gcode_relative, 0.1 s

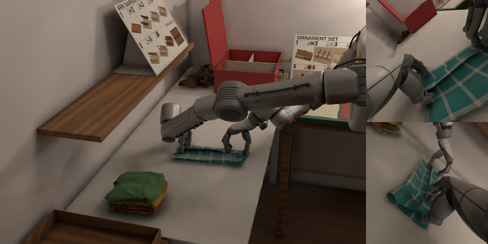R 531 -56 18, 4 0 -100, 99 11 4, 46, tips 14 20 134, 25 83 135, 6 82 135, -11 81 131. L 743 -16 18, 0 -3 -100, -14 99 -3, 52, tips 13 -17 134, 25 -85 135, 7 -85 135, -11 -85 132. Base. Camera 125 1362 888, 37 -82 -45, -92 -39 -4

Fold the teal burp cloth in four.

T1 G91 G1 X-0.8 Y-0.5 Z-0.1 A0.0 B0.0 C0.0 S33.8
T1 M100 (ring) 0.0 -1.4 0.0
T2 G91 G1 X0.4 Y-1.8 Z-0.1 A0.0 B0.0 C0.0 S51.9
